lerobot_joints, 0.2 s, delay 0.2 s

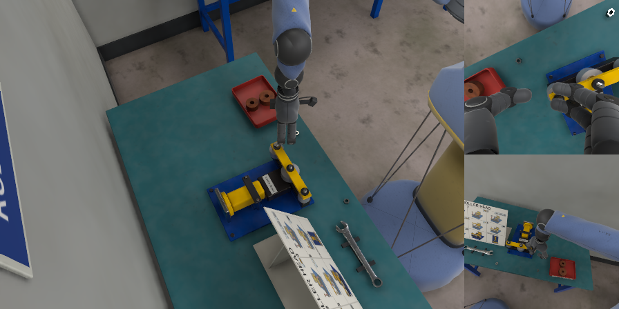R joints 113 51 -120 129 -72 3 99, 586 -271 139, 1 1 -100, 40 92 1, 32, tips 0 -28 159, 15 27 161, -15 26 160. Torso joints 750. Base. Camera 909 352 1182, -11 -50 -86, -93 35 -8
{"j1.pos": 112.9, "j2.pos": 50.5, "j3.pos": -119.5, "j4.pos": 129.4, "j5.pos": -71.9, "j6.pos": 3.5, "j7.pos": 99.2, "grip.pos": 21, "thumb_x.pos": 0.0, "thumb_y.pos": -28.1, "thumb_z.pos": 158.6, "index_x.pos": 15.2, "index_y.pos": 26.8, "index_z.pos": 160.5, "middle_x.pos": -15.2, "middle_y.pos": 26.4, "middle_z.pos": 160.2, "t1.pos": 750.4, "forward.pos": 0.0, "left.pos": 0.0, "turn_left.pos": 0.0}

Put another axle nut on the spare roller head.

{"j1.pos": 114.4, "j2.pos": 52.6, "j3.pos": -121.2, "j4.pos": 132.0, "j5.pos": -71.9, "j6.pos": 3.0, "j7.pos": 58.0, "grip.pos": 21, "thumb_x.pos": 0.0, "thumb_y.pos": -28.0, "thumb_z.pos": 158.6, "index_x.pos": 15.2, "index_y.pos": 26.9, "index_z.pos": 160.4, "middle_x.pos": -15.2, "middle_y.pos": 26.4, "middle_z.pos": 160.2, "t1.pos": 750.4, "forward.pos": 0.0, "left.pos": 0.0, "turn_left.pos": 0.0}
